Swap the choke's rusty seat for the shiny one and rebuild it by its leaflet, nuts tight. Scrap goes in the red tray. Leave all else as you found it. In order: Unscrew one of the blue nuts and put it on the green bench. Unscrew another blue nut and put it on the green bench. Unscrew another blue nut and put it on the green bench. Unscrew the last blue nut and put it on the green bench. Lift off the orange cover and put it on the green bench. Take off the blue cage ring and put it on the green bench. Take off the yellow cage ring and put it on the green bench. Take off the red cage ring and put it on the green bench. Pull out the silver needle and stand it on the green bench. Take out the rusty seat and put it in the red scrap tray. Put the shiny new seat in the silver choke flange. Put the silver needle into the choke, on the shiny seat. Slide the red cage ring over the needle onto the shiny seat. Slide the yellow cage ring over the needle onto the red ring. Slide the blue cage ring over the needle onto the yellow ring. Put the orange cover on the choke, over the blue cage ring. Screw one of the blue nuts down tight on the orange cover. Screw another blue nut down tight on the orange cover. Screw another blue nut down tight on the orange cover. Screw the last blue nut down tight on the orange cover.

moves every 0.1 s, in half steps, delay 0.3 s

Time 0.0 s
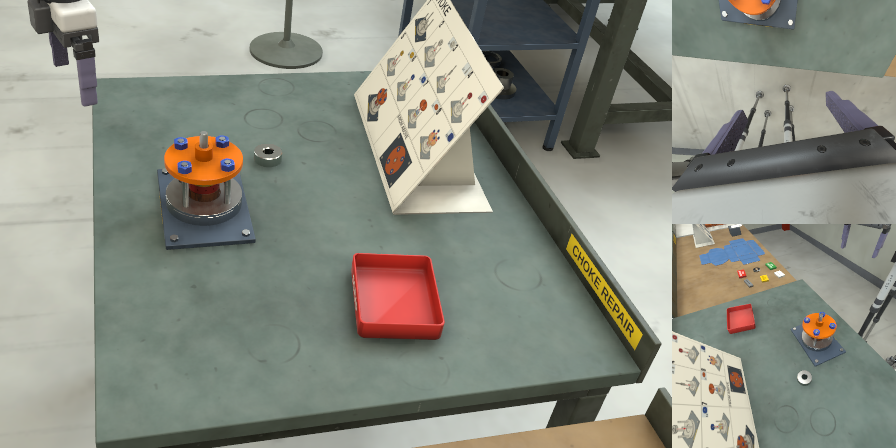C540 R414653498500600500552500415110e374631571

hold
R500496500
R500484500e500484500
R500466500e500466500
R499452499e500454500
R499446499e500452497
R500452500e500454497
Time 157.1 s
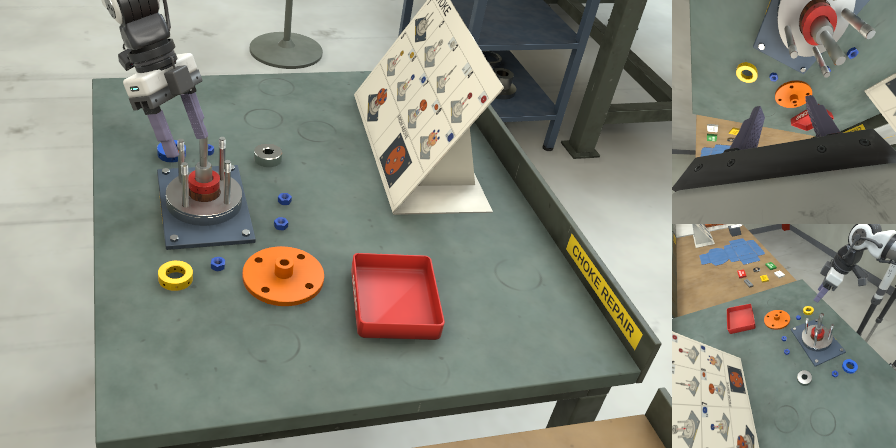C540 R452684516535591477554500584059e371645599

R503572521
R501560504
R499542501
R500520500
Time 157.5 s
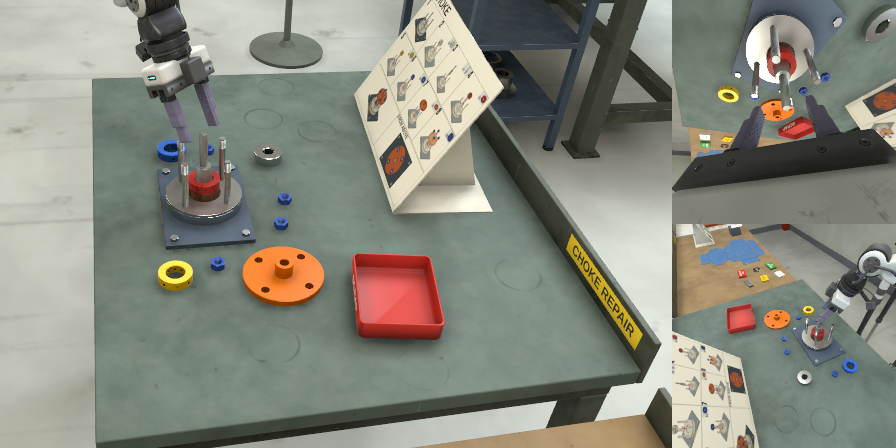C540 R454693530535591477554501584059e364652602

R500506500
hold
hold
hold
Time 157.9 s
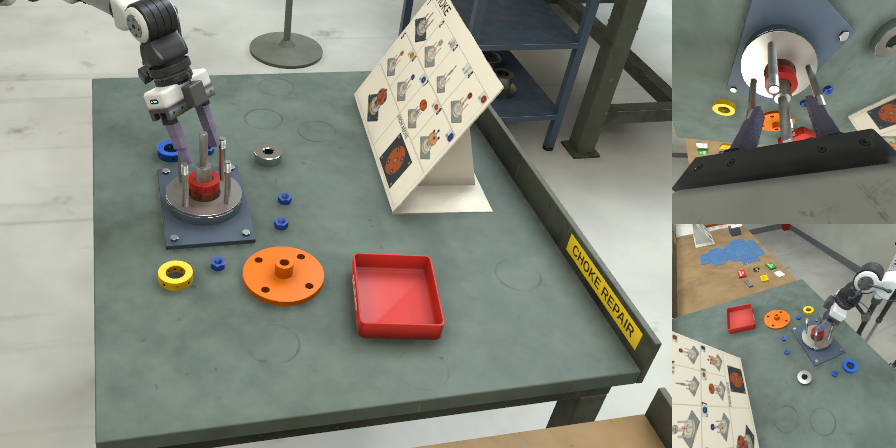C540 R454702531535591477554500584059e363657602

R499522499
R497544500e497528500
R497554500e493538501
R499552499
R500540500
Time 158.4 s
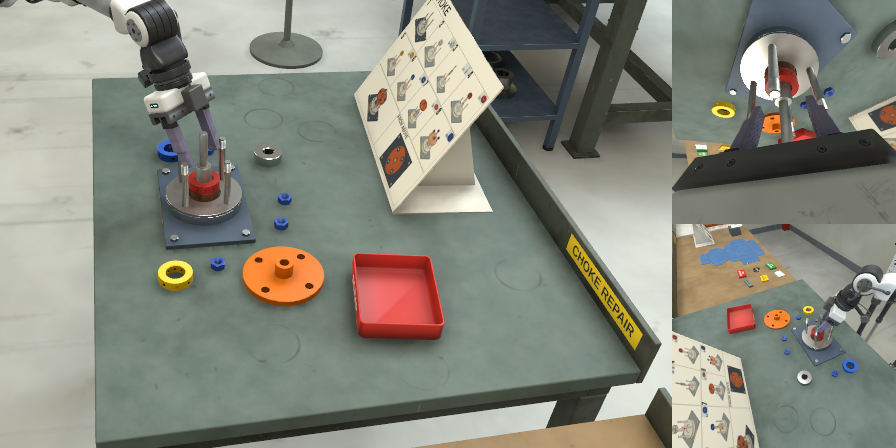C540 R454707531535591477554500584059e363659602

R500530500
R500516500
hold
hold
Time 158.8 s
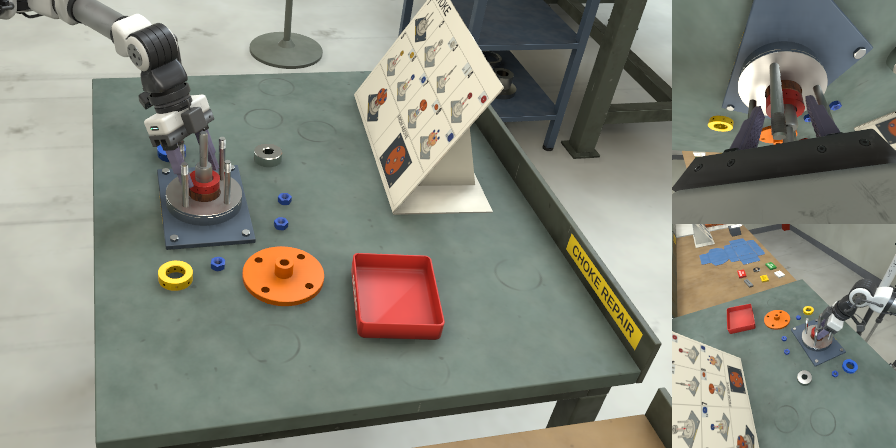C540 R454716531535591477554500584059e362665602

R500498500501500499460
R500500500500500500460
R500500500500500500460
hold
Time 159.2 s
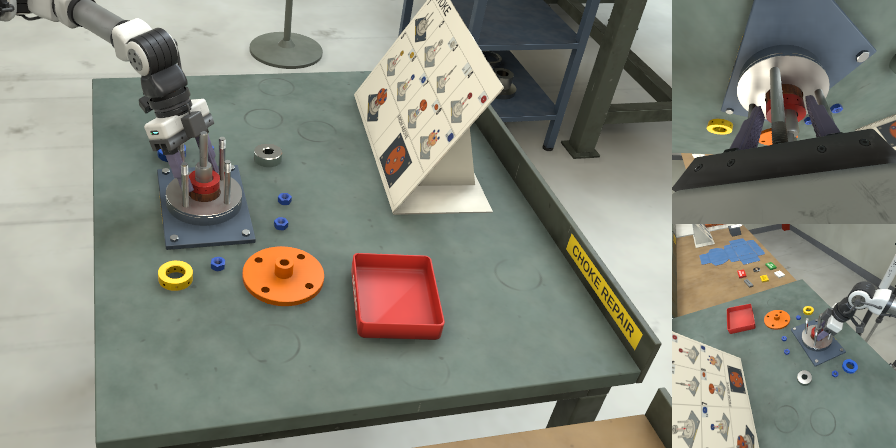C540 R454716531535591477554500584059e362665602

hold
R500500500500500500460
R500500500500500500490
R500500500500500500490
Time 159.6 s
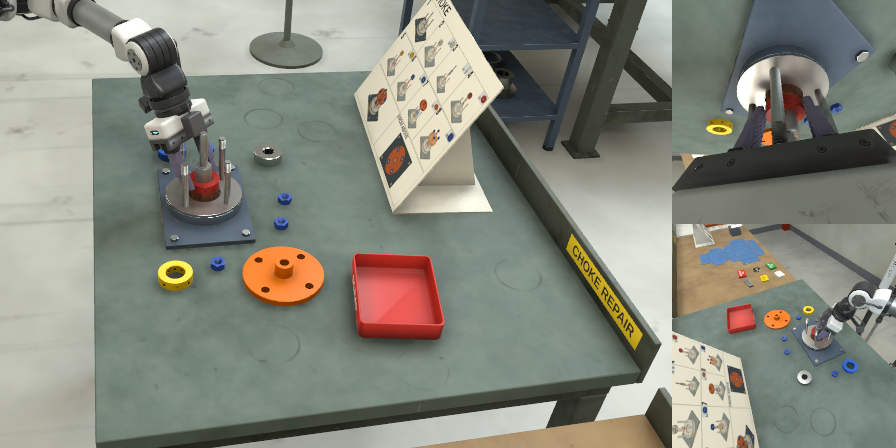C540 R454716531536591477554500584052e362665602

R500500500500500500490
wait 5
R500476500
R500450500
R500426500
R499416501
R500412500
